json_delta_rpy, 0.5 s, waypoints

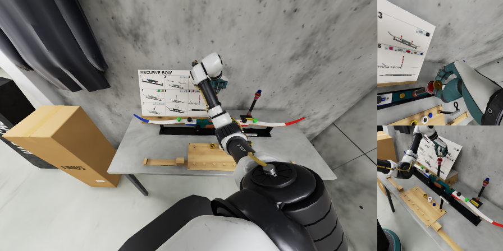R 499 -538 350, -1 -2 -100, 33 -94 1, 20, tips 15 29 124, 25 64 126, 6 64 125, -10 43 56, -22 41 51. Base. Head -34 47. Camera 58 -50 756, 56 -38 -73, -57 -82 0

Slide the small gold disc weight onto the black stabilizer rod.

{"arm": {"position": {"x": 0.6, "y": -0.3, "z": 9.6}, "rotation": {"roll": 0.1, "pitch": 0.1, "yaw": 0.0}, "grip": 0.06, "thumb": {"thumb_x": 1.1, "thumb_y": 15.6, "thumb_z": -4.1}, "index": {"index_x": -1.7, "index_y": -7.2, "index_z": -2.2}, "middle": {"middle_x": 0.4, "middle_y": -8.1, "middle_z": -2.6}, "ring": {"ring_x": -0.3, "ring_y": -0.6, "ring_z": 0.2}, "little": {"little_x": 0.4, "little_y": 0.0, "little_z": -0.1}}, "base": {"forward": 0.0, "left": -0.1, "turn_left": 0.0}}
